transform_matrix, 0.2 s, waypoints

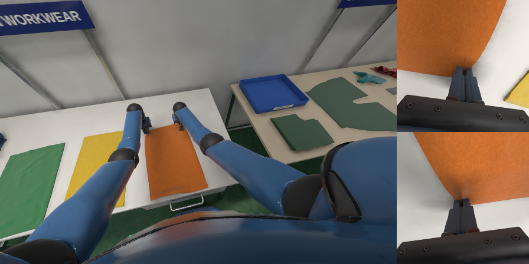R 725 -20 839, 35 4 -94, -12 99 0, 5. L 695 207 837, 9 1 -100, -12 99 0, 5. Base. Head -12 55. Camera 99 -15 1597, 56 -12 -82, -21 -98 0
right matrix: -0.930 -0.123 0.345 0.725 -0.116 0.992 0.041 -0.020 -0.348 -0.002 -0.938 0.839; gripper: 0.005
left matrix: -0.989 -0.116 0.092 0.695 -0.115 0.993 0.010 0.207 -0.093 -0.001 -0.996 0.837; gripper: 0.005
base: 0.000 0.000 0.000
head: -0.211 0.961

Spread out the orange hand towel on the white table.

right matrix: -0.933 -0.118 0.339 0.724 -0.111 0.993 0.040 -0.017 -0.342 0.000 -0.940 0.836; gripper: 0.007
left matrix: -0.989 -0.116 0.096 0.695 -0.116 0.993 0.010 0.204 -0.096 -0.001 -0.995 0.833; gripper: 0.000
